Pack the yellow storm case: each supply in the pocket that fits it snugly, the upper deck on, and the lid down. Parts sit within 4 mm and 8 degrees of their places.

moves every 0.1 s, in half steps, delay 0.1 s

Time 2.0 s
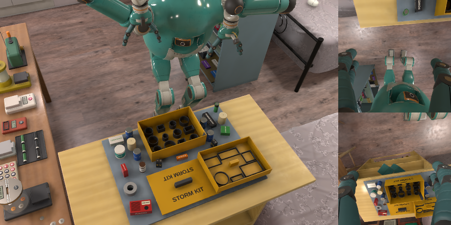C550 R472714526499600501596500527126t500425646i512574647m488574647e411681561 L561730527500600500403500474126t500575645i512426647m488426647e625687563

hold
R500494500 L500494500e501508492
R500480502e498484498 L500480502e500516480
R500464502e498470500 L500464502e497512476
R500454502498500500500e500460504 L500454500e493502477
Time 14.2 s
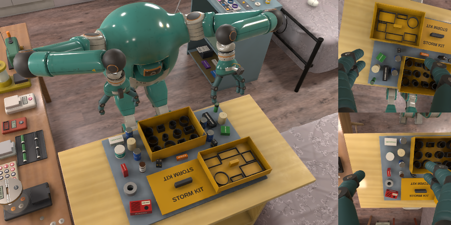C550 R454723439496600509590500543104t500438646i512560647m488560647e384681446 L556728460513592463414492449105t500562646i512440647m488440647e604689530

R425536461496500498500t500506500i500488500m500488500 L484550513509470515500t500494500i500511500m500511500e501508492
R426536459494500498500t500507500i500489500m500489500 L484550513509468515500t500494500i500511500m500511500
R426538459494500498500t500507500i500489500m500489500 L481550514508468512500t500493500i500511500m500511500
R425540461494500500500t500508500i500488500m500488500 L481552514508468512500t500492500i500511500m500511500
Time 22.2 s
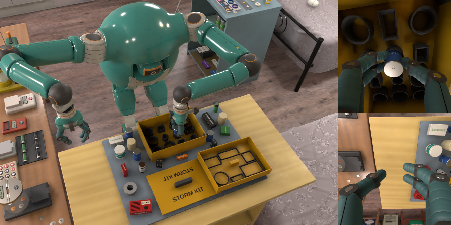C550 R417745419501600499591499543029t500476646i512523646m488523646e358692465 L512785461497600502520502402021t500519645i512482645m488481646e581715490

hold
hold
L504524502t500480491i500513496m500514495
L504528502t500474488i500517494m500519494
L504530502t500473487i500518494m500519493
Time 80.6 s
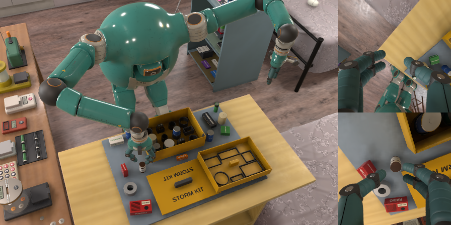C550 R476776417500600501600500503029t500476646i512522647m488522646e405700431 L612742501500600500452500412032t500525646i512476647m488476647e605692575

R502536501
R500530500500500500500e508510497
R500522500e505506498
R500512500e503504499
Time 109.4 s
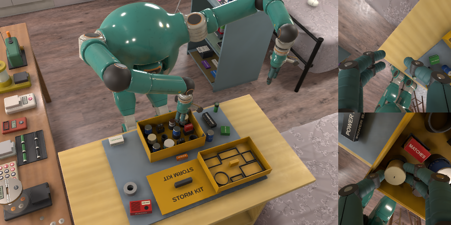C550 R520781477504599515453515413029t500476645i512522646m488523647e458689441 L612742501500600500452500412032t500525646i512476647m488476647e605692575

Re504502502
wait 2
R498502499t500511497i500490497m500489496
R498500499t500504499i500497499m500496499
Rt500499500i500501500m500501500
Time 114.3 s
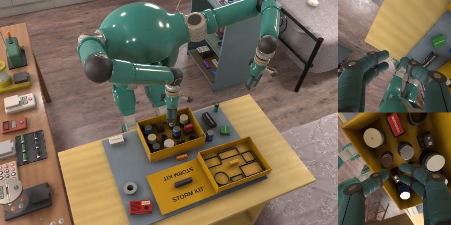C550 R501767465499600499505499400018t500482646i512517647m488517647e437676439 L587754499494600507439502421020t500519645i512482646m488481646e608694567

R438474457502464501500 L421544493506512507500
R438474457499462502500 L421546493505512509500e508510449
R438476455499462502500 L422548494503514508500
R438476455500462500500 L426548496503514508500
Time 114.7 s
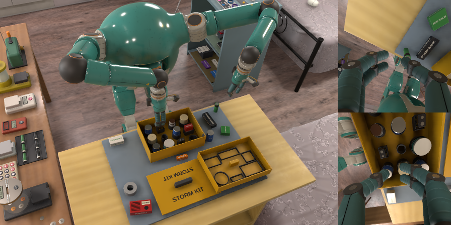C550 R487761455499600500533500406018t500482646i512517647m488517647e418677437 L569764498490599512432502427021t500520645i512482646m488481646e609696556

R438476457500462500500 L443546496505512509500
R438476457499462502500 L465536496503510508500
R436478456499462502500e428504518 L483522499
R436478456500462500500
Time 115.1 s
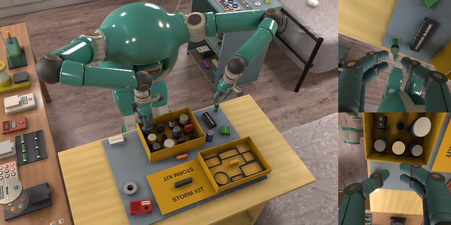C550 R475756447499600500556500417018t500482646i512517647m488517647e404679439 L559772498486598516426500433021t500520645i512482646m488481646e610700549

R436478456500462500500 L500500500500502500500
R438480457499464502500
R438480455499464502500
R437480455499462502500
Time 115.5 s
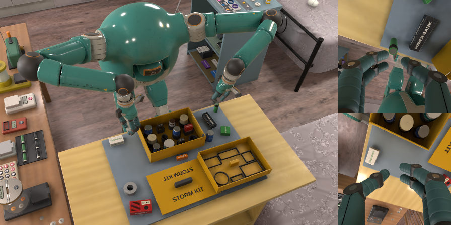C550 R459751436499600500579500438018t500482646i512517647m488517647e385682445 L558773498486598516425500434021t500520645i512482646m488481646e610700548

R436482456500462500500
R437482454500462500500
R437484454499462502500
R438488457499462502500e463508526
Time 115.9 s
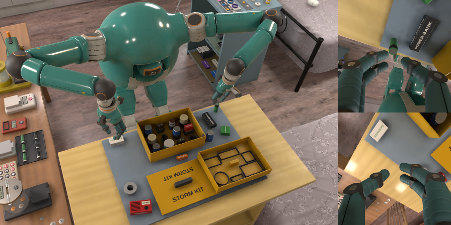C550 R445747426500600500593500463018t500482646i512517647m488517647e374686451 L558773498486598516425500434021t500520645i512482646m488481646e610700548

R446496463500462500500e471506523
R462502471498464499500
R480504485497478501500
R493500495499492502500
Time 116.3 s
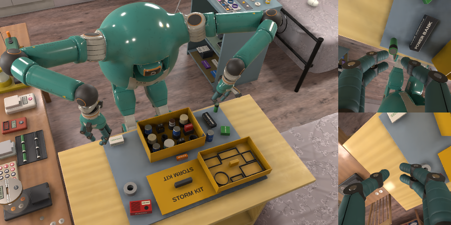C550 R436746419500600500599500487018t500482646i512517647m488517647e369687454 L558773498486598516425500434021t500520645i512482646m488481646e610700548

hold
hold
L499516502
L501532503500498500500
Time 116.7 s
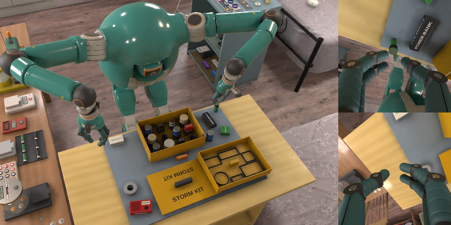C550 R435746419500600500600500491018t500482646i512517647m488517647e369687455 L558773498486598515425500434021t500520645i512482646m488481646e610700548

L501538503
L499536502
L500530500
L500522500
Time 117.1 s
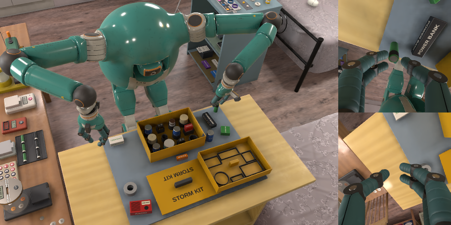C550 R435746419500600500600500491018t500482646i512517647m488517647e369687455 L558781499486598516425500433021t500520645i512482646m488481646e611703546

L500512500
hold
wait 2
Lt500495500i500504500m500504500
hold
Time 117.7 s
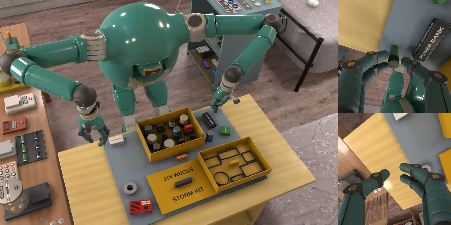C550 R435746419500600500600500491018t500482646i512517647m488517647e369687455 L558783499486598515425500433021t500520645i512482646m488481646e611704546

Lt500495500
Lt500495500i500504500m500504500
Lt500499500i500504500m500504500
Lt500499499i500501500m500499500
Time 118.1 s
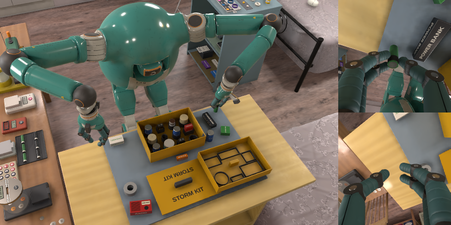C550 R435746419500600500600500491018t500482646i512517647m488517647e369687455 L558783499486598515425500433013t500515646i512485646m488485646e611704546

Lt500492496i500505498m500505498
Lt500483493i500510496m500510496
Lt500480491i500514494m500515494
Li500514494
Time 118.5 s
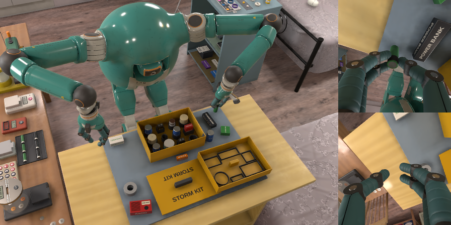C550 R435746419500600500600500491018t500482646i512517647m488517647e369687455 L558783499486598515425500433009t500512645i512486646m488486646e611704546

Li500516493m500516493
L500498500
L498488499500496500500m500515494
L495472496500490500500
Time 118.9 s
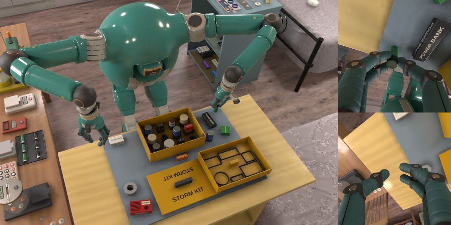C550 R435746419500600500600500491018t500482646i512517647m488517647e369687455 L558783499486598515425500433008t500512645i512486646m488486646e611704546

L486452488500488500500
L467434476500486500500
L447430461500484500500e491484449
L432438450500486500500e484482424
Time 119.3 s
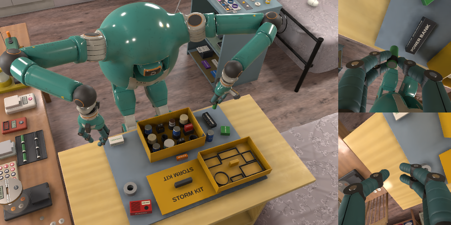C550 R435746419500600500600500491018t500482646i512517647m488517647e369687455 L554773496484598514432500427008t500512645i512486646m488486646e610701544

R500502500 L424448443500486500500e477492408
L419458439500484500500e467496400
L415468437500484500500e459494399
L412476436500486500500e450494400
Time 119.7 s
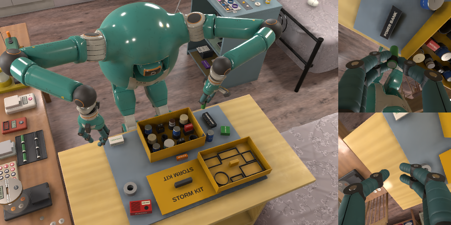C550 R435746419500600500600500491018t500482646i512517647m488517647e369687454 L538762484484598512441500420008t500512645i512486646m488486646e605699525

L410484435499486502500e444496406
L411494433499484502500e437496411
L413504434499484502500
L414514436500486500500
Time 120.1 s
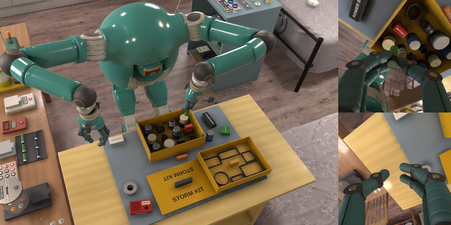C550 R435746419500600500600500491018t500482646i512517647m488517647e369687455 L516758467482598510451500413008t500512645i512486646m488486646e588698499

L420530441498486499500
L431544448497484501500
L452554463499484502500
L477552482499486502500
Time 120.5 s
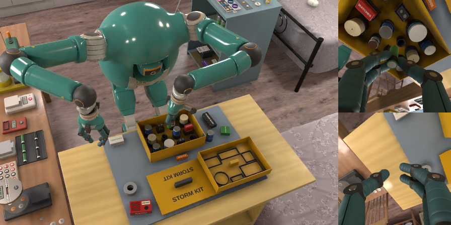C550 R435746419500600500600500491018t500482646i512517647m488517647e369687454 L500766455481598509462501408008t500512645i512486646m488486646e575704487

L492536494499488502500
L498516499
hold
hold
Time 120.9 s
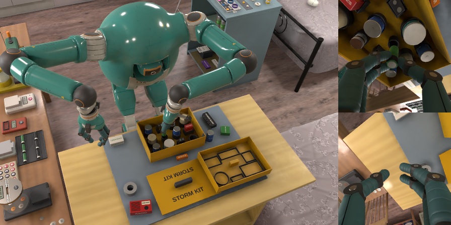C550 R435746419500600500600500491018t500482646i512517647m488517647e369687455 L497772454479598507468500405008t500512645i512486646m488486646e575706486

L502508501502500496500
L501518503502500494500
L501520503
L502518501
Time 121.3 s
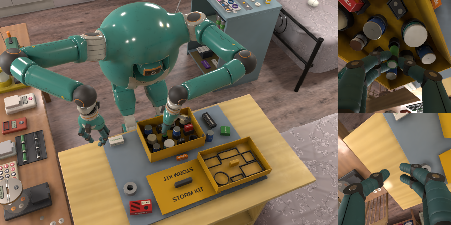C550 R435746419500600500600500491018t500482646i512517647m488517647e369687455 L498775454482598508468502405008t500512645i512486646m488486646e574707485

L500520500
L500522500
L500524500
L500524500
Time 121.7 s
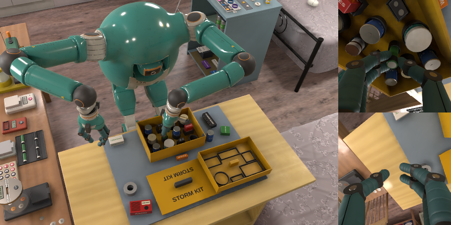C550 R435746419500600500600500491018t500482646i512517647m488517647e369687455 L498779454482598508468502405008t500512645i512486646m488486646e574710485

L500522500e493508495
L500520500e495504496
hold
hold
